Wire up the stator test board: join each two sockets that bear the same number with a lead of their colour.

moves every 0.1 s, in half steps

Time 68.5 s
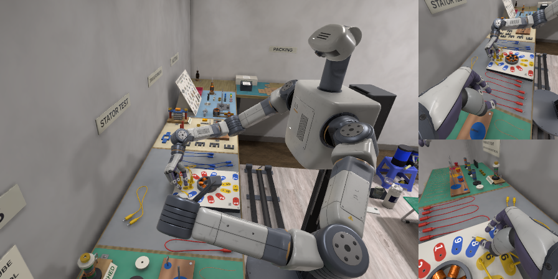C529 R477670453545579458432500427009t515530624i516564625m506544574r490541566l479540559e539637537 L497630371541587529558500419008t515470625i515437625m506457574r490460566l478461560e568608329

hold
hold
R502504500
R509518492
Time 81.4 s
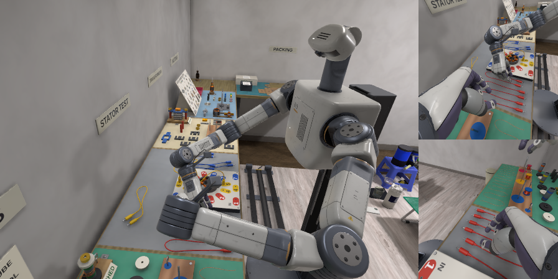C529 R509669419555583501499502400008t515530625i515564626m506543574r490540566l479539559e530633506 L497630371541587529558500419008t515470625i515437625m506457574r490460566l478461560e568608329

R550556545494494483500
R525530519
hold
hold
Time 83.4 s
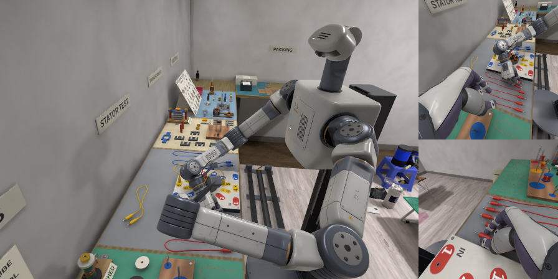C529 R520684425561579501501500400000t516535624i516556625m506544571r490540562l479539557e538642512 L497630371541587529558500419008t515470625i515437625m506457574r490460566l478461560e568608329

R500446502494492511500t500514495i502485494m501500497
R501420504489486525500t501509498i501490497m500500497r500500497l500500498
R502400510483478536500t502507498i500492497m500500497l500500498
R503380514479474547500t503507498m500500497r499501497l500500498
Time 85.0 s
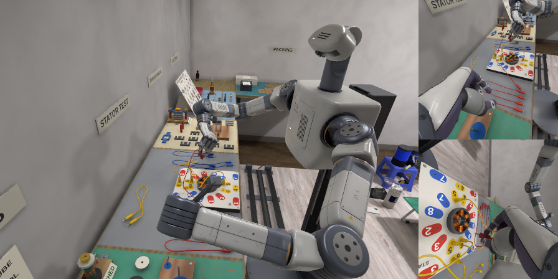C529 R497647479457579456573502432001t516534624i516556626m507545563r490543556l478542551e554628567 L497630371541587529558500419008t515470625i515437625m506457574r490460566l478461560e568608329

R480612533480472551500t502509497i502491496
R489606508484478540500i501491497
R493584497490484529500t502511497i502490497
R499562494t501509498i501491498
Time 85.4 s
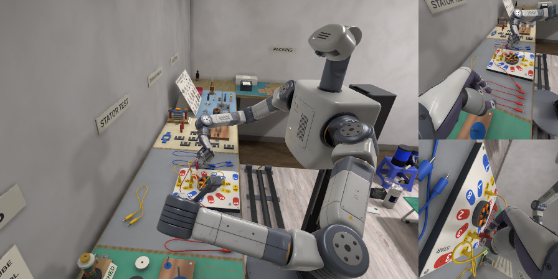C529 R494666483446559440581516443001t516534624i516556626m507545562r490543556l478542551e565636568 L497630371541587529558500419008t515470625i515437625m506457574r490460566l478461560e568608329

R499538496t501507498i501491497m500500501
R500518498i501491497r500500501
R498504500500500500500
R500500500i501492497
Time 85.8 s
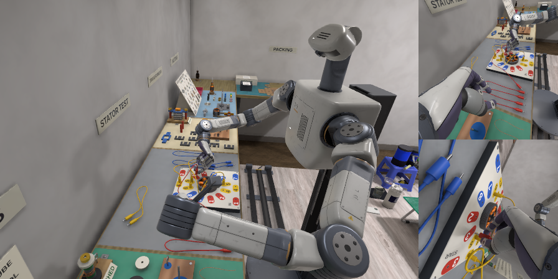C529 R494671482445558439581518444001t516534624i516556626m507545563r490543556l478542551e566638567 L497630371541587529558500419008t515470625i515437625m506457574r490460566l478461560e568608329

hold
hold
hold
R500504500492500491500
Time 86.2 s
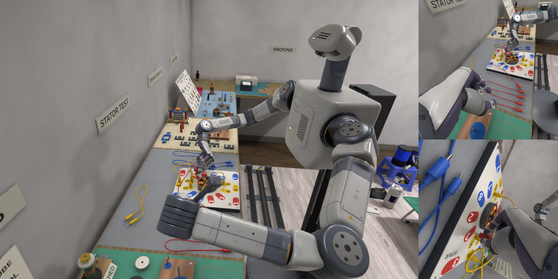C529 R494671482445557439581517444002t516534624i516556626m507545563r490543557l478542551e566638567 L497630371541587529558500419008t515470625i515437625m506457574r490460566l478461560e568608329

R502508498486500484500
R502512498486500484500
R502512498
R500510500
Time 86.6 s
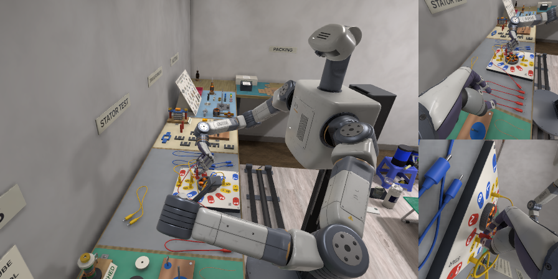C529 R494673482450557435582507443002t516534624i516556626m507545563r490543557l478542551e566640565 L497630371541587529558500419008t515470625i515437625m506457574r490460566l478461560e568608329

R500508502
R500506502t500508498
R500506500
R498506500502500500500
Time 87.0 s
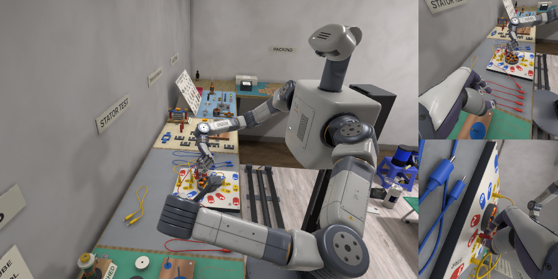C529 R494674482450557435582507443002t515534624i516556626m507545563r490543557l478542551e567640565 L497630371541587529558500419008t515470625i515437625m506457574r490460566l478461560e568608329

R498508500t501509498i501491497
R498508500t502511497i502489496
Rt502513496i502487495
R498508500t502514495i502485494m500500499r499500499
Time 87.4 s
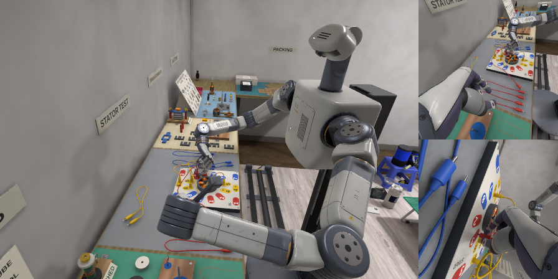C529 R494674482450558435582507443001t514534624i516556626m507545563r490543557l478542551e566640564 L497630371541587529558500419008t515470625i515437625m506457574r490460566l478461560e568608329

R498508498t502515495i503485494
Rt502511497i502490496m500500502r500499502l500499501
Rt501503499i500499499m500499507r500498506l500499503
Rt501498500i499505500m499499509l501497506
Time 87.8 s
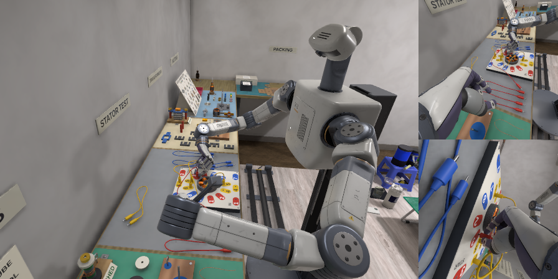C529 R494675482450557435582507443001t514535624i516556626m507545564r490542557l478541552e566640564 L497630371541587529558500419008t515470625i515437625m506457574r490460566l478461560e568608329

Rt501497500i499505500m500499505l501498507
Ri499504500m500500502r500500502
R500498500502500498500i500502500m500500502r500500502
R497488496504500489500r500500502
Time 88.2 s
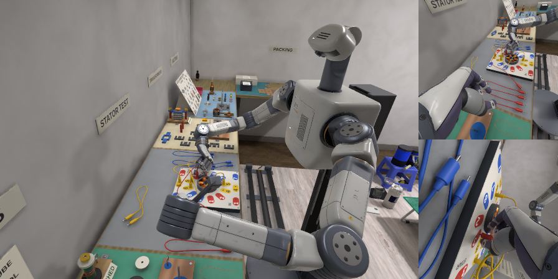C529 R494676482450558436582507443005t515532624i515562625m507544571r490541563l479539559e566640564 L497630371541587529558500419008t515470625i515437625m506457574r490460566l478461560e568608329

R493482495504500481500m500500502r500500502
R491484494503500483500m500500502r500500502
R495494497502500491500
hold
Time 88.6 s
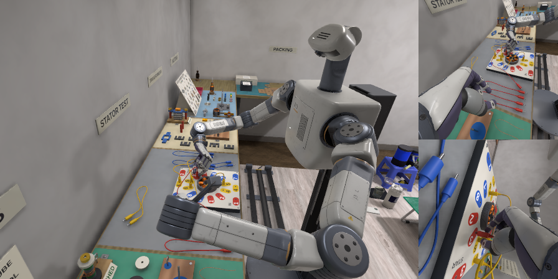C529 R493673481456564437582500443006t515532624i516562625m506544574r490541565l479539559e562639562 L497630371541587529558500419008t515470625i515437625m506457574r490460566l478461560e568608329

hold
hold
Rt500504500i500495500
R500502500
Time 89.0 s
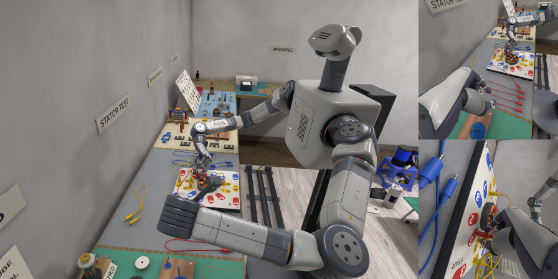C529 R493673481456564437582500443005t515532624i516561626m506544574r490541565l479539559e562639562 L497630371541587529558500419008t515470625i515437625m506457574r490460566l478461560e568608329

R498508502i500495500
R495514505502502500500t501506499i501492498
R495522505504502499500t503521492i504477490m500500497r500500498l500501498
R495526505t505534483i507465480r500500497l501500497
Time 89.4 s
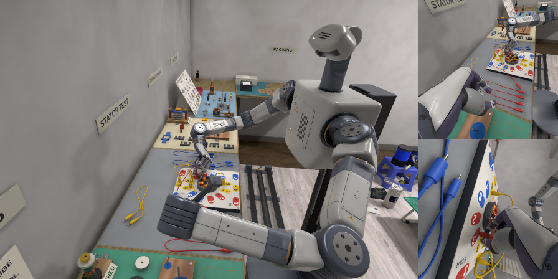C529 R492675482456565438582501443000t514536624i517559626m506544574r490541565l479539559e562639562 L497630371541587529558500419008t515470625i515437625m506457574r490460566l478461560e568608329

R497526505504500499500t506538479i507461476m500500497l501501497
Rt506536480m500500497r500500497l501501497
R496506503m500500497r500500497
R498496500500500500500t508535481m500500497l500500498
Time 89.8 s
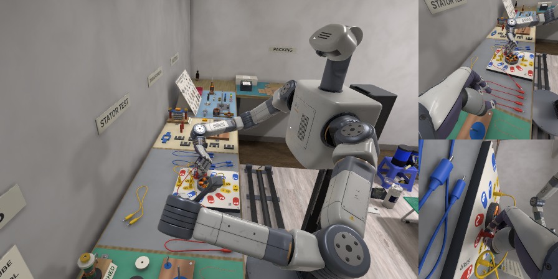C529 R493677482456565438582501443000t512538623i516559626m507544570r490541561l479540555e562640562 L497630371540587529558500419008t515470625i515437625m506457574r490460566l478461560e568608329

R502490498498500500500m500500497r500501497l500500498
R502486498496500501500
R500494500t507536480i508460476m500500497r500501497l500501498
R496502503500500502500t506535482i508461477
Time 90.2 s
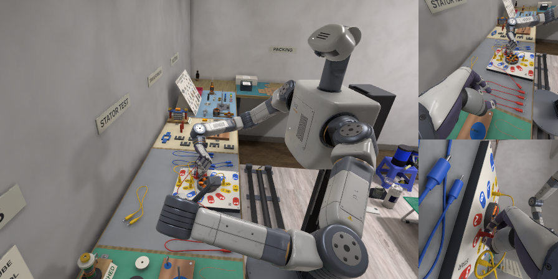C529 R493676482456565437582500443000t514538623i516559626m507544567r490541558l479540553e562640562 L497630371541587529558500419008t515470625i515437625m506457574r490460566l478461560e568608329

R500498502t504526488i505469485m500500501r500500501l501500500
R504492499500500500500t503508497i502488495r500498503l501499504e500492508
R504490499t501494501i499502499m500500507r500499507l500499504
Rt501493501i498505499r500500505l501498504
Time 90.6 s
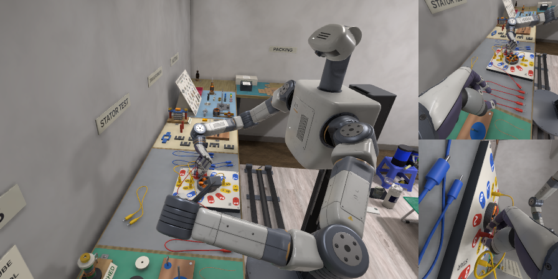C529 R493675482456565437582500443001t515535624i517559625m507544568r490540561l479540555e562639563 L497630371541587529558500419008t515470625i515437625m506457574r490460566l478461560e568608329

Rt500494501m500500505r500500504l500498503
Ri499504500r500500502l500499502
Rt500499500i500501500m499500502r500500502
Rl500501501
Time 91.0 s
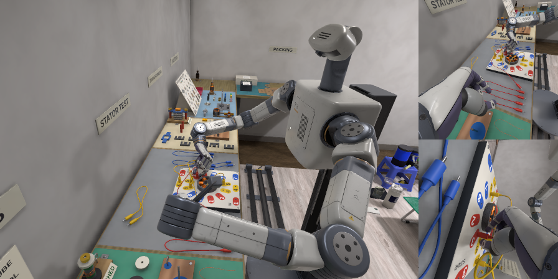C529 R493674482456564437582500443009t515530625i515564625m507544573r490540565l478538558e562639563 L497630371541587529558500419008t515470625i515437625m506457574r490460566l478461560e568608329

hold
R500502502
hold
R498502500
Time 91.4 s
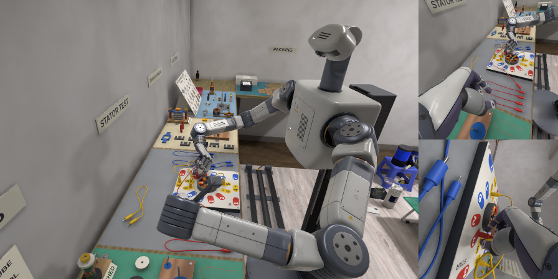C529 R493675482456564437582500443008t515530624i515564625m506544574r490540566l478539559e562639563 L497630371541587529558500419008t515470625i515437625m506457574r490460566l478461560e568608329

hold
hold
hold
R509488512
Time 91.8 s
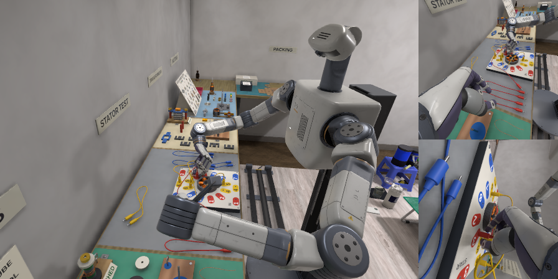C529 R493675482456564437582500443008t515530624i515564625m506544574r490540566l478539559e562639563 L497630371541587529558500419008t515470625i515437625m506457574r490460566l478461560e568608329

R517474523500502498500
R520448528502508489500
R519426521504516479500
R511404506505526466500
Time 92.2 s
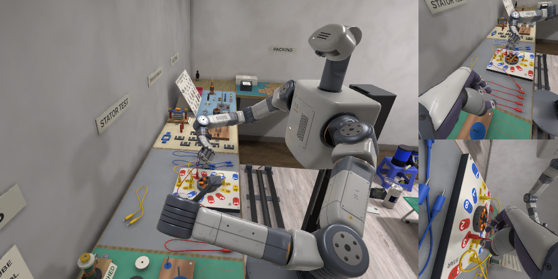C529 R497664487458569442577494437008t515530624i515564625m506544574r490540566l478539559e565635569 L497630371541587529558500419008t515470625i515437625m506457574r490460566l478461560e568608329

R508398488505534456500
R510408459506538450500
R514426432506540450500
R522454410506538450500e456494475
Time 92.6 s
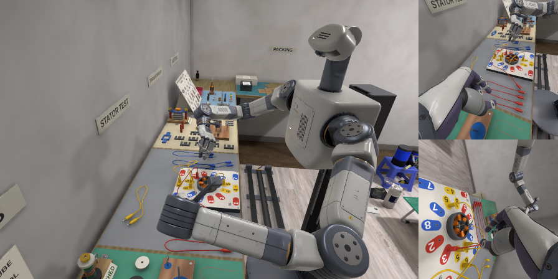C529 R499648478469583454554475419008t515530624i515564625m506544574r490540566l478539559e559630569 L497630371541587529558500419008t515470625i515437625m506457574r490460566l478461560e568608329

R526474399506540450500
R527490396505538448500
R527494394506538450500
R525498395506540450500
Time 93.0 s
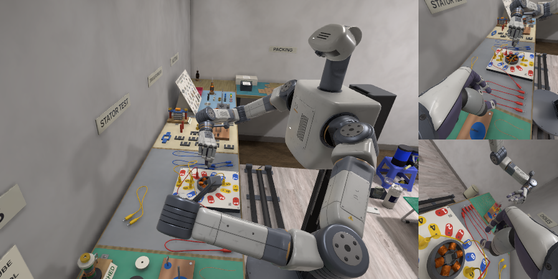C529 R505646458489592463521466408008t515530624i515564625m506544574r490540566l478539559e550631561 L497630371541587529558500418008t515470625i515437625m506457574r490460566l478461560e568608329

R525498395508540449500
R525502397508540449500
R526504399506538450500
R524520401506540450500
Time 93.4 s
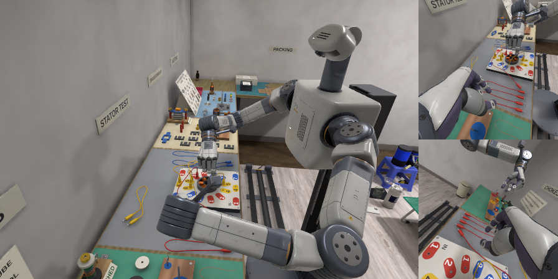C529 R510646441509594468490469406008t515530624i515564625m506544574r490540566l478539559e542634547 L497630371541587529558500418008t515470625i515437625m506457574r490460566l478461560e568608329

R523538407506540450500
R521562424506540450500
R519582443506540452500
R513596463508538451500
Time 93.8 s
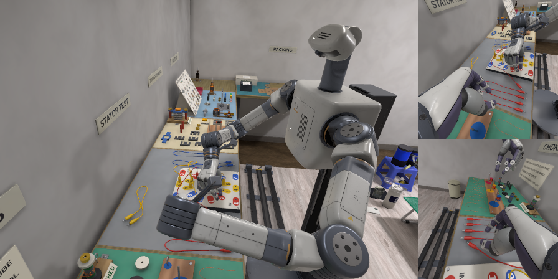C529 R516659424535587466453485413008t515530624i515564625m506544574r490540566l478539559e542642535 L497630371541587529558500418008t515470625i515437625m506457574r490460566l478461560e568608329

R509602476507536454500
R507594484505528464500
R506578489503520477500
R503544493502510489500
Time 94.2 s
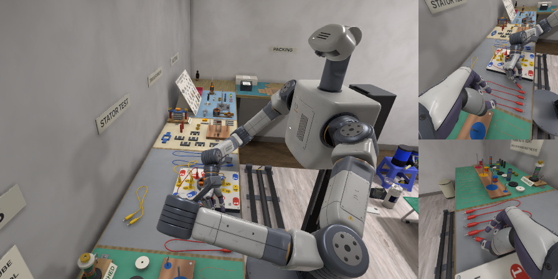C529 R517676420547579461437500423008t515530624i515564625m506544574r490540566l478539559e549649530 L497630371541587529558500419008t515470625i515437625m506457574r490460566l478461560e568608329

hold
hold
hold
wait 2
R502498500
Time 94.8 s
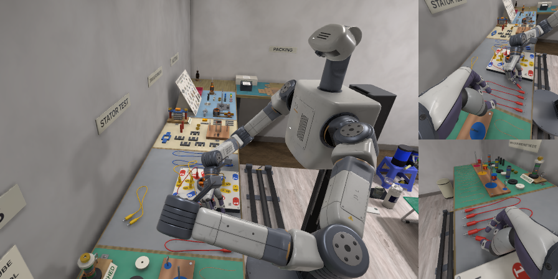C529 R517677420547579461436500423008t515530624i515564625m506544574r490540566l478539559e550650530 L497630371541587529558500419008t515470625i515437625m506457574r490460566l478461560e568608329

hold
R500498500
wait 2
R509516492
R518532486
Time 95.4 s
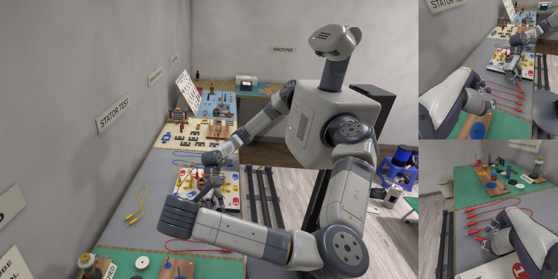C529 R518677420547579461436500423008t515530624i515564625m506544574r490540566l478539559e550650529 L497630371541587529558500419008t515470625i515437625m506457574r490460566l478461560e568608329

R519540486
R511532492t500505500i500497501
R504520497
R502512500t500505500i500496500
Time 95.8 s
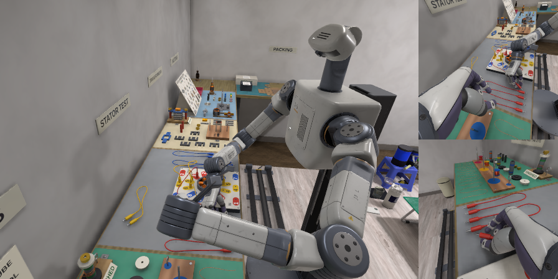C529 R520684418547579461436500423004t515533624i516562626m506544574r490540566l478539559e553652528 L497630371541587529558500419008t515470625i515437625m506457574r490460566l478461560e568608329

Rt500505500i501493500
Rt499505500
Rt499503499i500496499
Rt500510496i501491496m500500498r500500498l501500499
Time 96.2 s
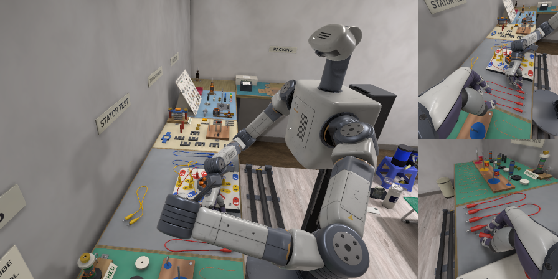C529 R520683418547579461436500423001t516535625i516559627m506544574r490540566l478539559e553652528 L497630371541587529558500419008t515470625i515437625m506457574r490460566l478461560e568608329

Rt501516493i503485493m501500497r500500497l501500497
R500496500t501518493i503484493
R498476502502500502500i503484494m500500497r500500497
R496448503506500507500t500515495i501486495m500500497r500500497l501501498
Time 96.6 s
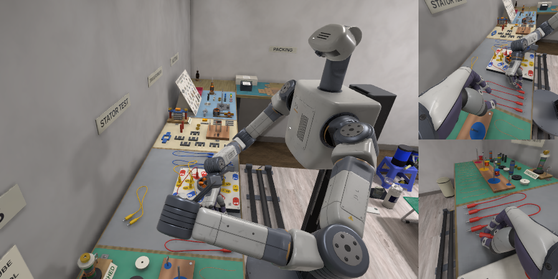C529 R520682418547579461436500423000t516536624i517558625m507544571r490540563l479539556e552652528 L497630371541587529558500419008t515470625i515437625m506457574r490460566l478461560e568608329

R497424505512500516500t501509497i501491497m500500497l501501498
R497400507518498525500t501508498i501492498m500500497r500500497l500501498
R498378509523496532500t502510497i502490497m500500497l500500498
R489370525528496537500t502512496i502488496m500500497r500501497l500500498
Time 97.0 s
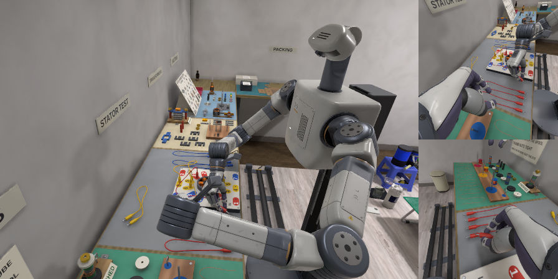C529 R519665420535589470437499422000t515536624i516559626m506544568r490540560l479540554e545646528 L497630371541587529558500419008t515470625i515437625m506457574r490460566l478461560e568608329

R475376548531498539500t502514496i502486495m500500497l500501498
R457410577531498539500t502516495i502485494m500500497
R443442600529498539500t502517494i502483493r499501498l500501499
R436474614530498537500m500501498l500501499
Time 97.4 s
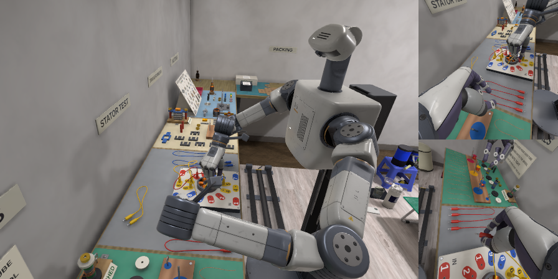C529 R511646434510599490438498421000t516536624i516558625m507544564r490541557l479541552e534633533 L497630371541587529558500419008t515470625i515437625m506457574r490460566l478461560e568608329

R433488618530498537500t502514495i503486495
R433492618530496537500t502516494i503485494r500501499
R433492618529496539500t502511496i502489496
R433494618531498539500t501507498i500493498
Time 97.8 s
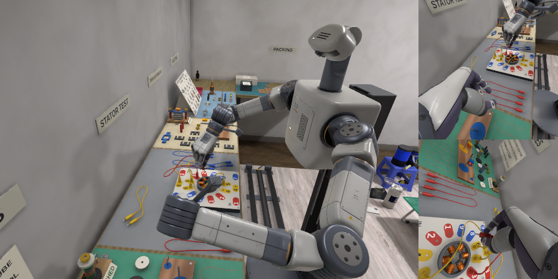C529 R499644455488599507440498420000t516536624i517558626m507545563r490542556l478542551e535624549 L497630371541587529558500419008t515470625i515437625m506457574r490460566l478461560e568608329

R433494618531498539500
R433504616531498539500e536464574
R434522614529498539500e549474576
R444556594529498539500
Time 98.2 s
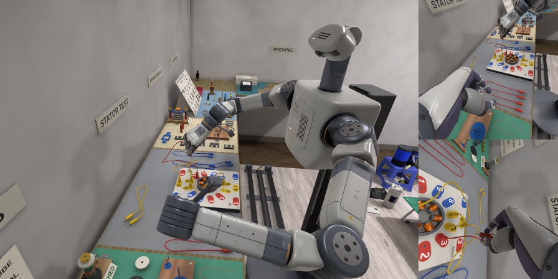C529 R485643479463589526441499419001t516536624i516559626m507545563r490542556l478542551e542618564 L497630371541587529558500419008t515470625i515437625m506457574r490460566l478461560e568608329

R461594566529498539500t501509497i501491497
R477612536525496533500
R490606512520498526500t502511497i502489497
R495584503514498518500t502512496i502488496
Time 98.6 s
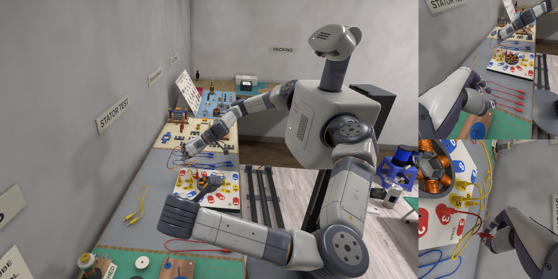C529 R476660491443572540443500418001t516536624i516559626m507545563r490542556l478542551e551625567 L497630371541587529558500419008t515470625i515437625m506457574r490460566l478461560e568608329

R498562500t502514495i502486495
R496536503t499509498i501490497r500501500
R500518500t499508498i501491497
hold
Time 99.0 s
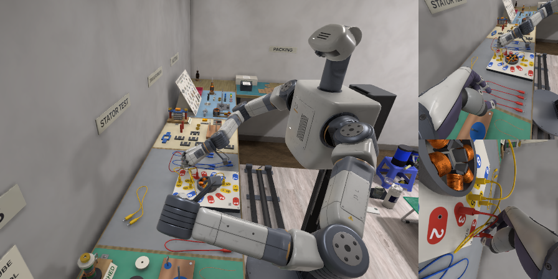C529 R476670492439567543443500418001t516536625i516558626m507545563r490543556l478542551e553629566 L497630371541587529558500419008t515470625i515437625m506457574r490460566l478461560e568608329

hold
Rt501509497m500500501
hold
R500504502495500503500
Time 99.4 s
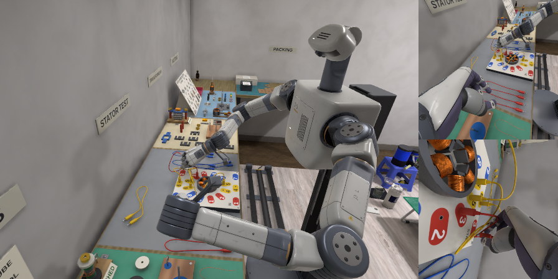C529 R476671491439567542443500418001t515536625i516558626m507545563r490543556l478542551e553629566 L497630371541587529558500419008t515470625i515437625m506457574r490460566l478461560e568608329

R500508502491500506500
R501510504493500506500
R498506502
R500508500
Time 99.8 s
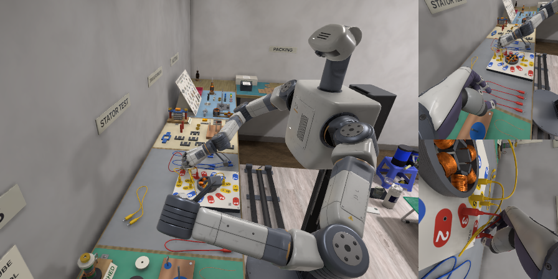C529 R476672492437567540443495418001t515536624i516558626m507545564r490543556l478542551e555630567 L497630371541587529558500419008t515470625i515437625m506457574r490460566l478461560e568608329

R500508498
hold
hold
hold
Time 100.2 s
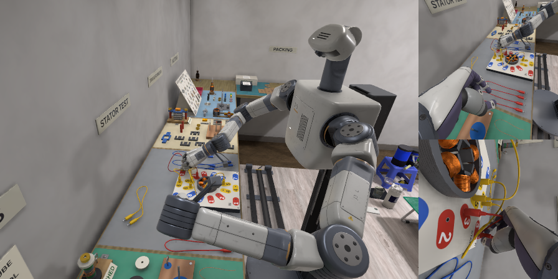C529 R476673492437566540443495418001t515536624i516558626m507545564r490543556l478542551e555630566 L497630371541587529558500419008t515470625i515437625m506457574r490460566l478461560e568608329

R500502502498500500500
R500502502496500503500
R500504502
R500504500
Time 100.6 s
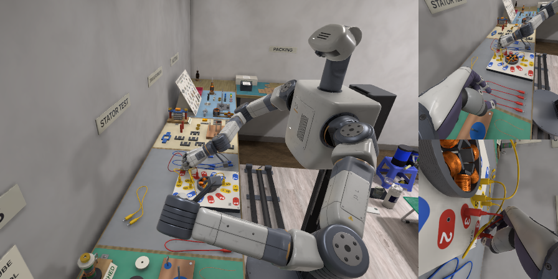C529 R476673492436566539443494418001t515536624i516558626m507545564r490543556l478542551e556631567 L497630371541587529558500419008t515470625i515437625m506457574r490460566l478461560e568608329

R500506500
R500508502
R500508502500500498500t501510497i502490497
R498508502t501512497i502488496
